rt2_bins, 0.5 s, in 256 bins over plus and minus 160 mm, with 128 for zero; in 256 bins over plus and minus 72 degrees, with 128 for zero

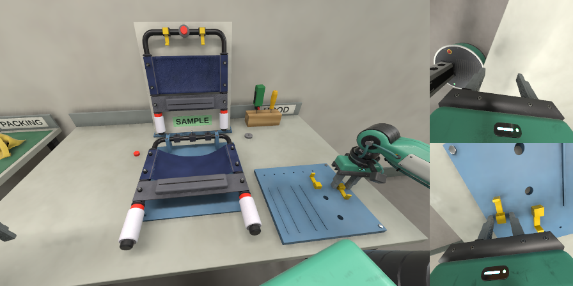R 304 -586 833, 0 0 -100, 46 89 0, 36. L 430 367 894, 0 0 -100, 100 -1 0, 72. Base. Head -22 38. Camera 133 -32 1310, 73 -29 -62, -37 -93 0

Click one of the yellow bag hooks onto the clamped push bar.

0 128 128 127 128 128 128 255 128 128 128 128 128 128 88 128 128 128 128 128
